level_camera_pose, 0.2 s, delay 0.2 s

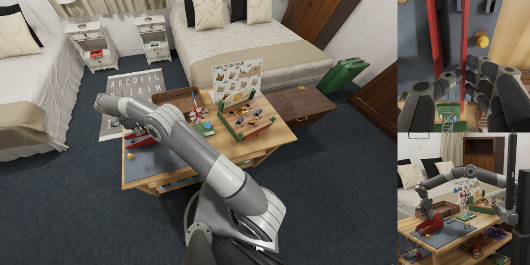R -366 723 472, 21 97 13, -29 -6 96, 0, tips 0 -13 175, 30 10 177, 0 10 178, -30 11 178. Camera 838, 0 85 53, 100 0 0
R408681368521597513471494596000t500500500i500500500m500500500r500500500

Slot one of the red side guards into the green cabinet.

R420659371518597513462495592000t500528484i500486493m500483493r500484493
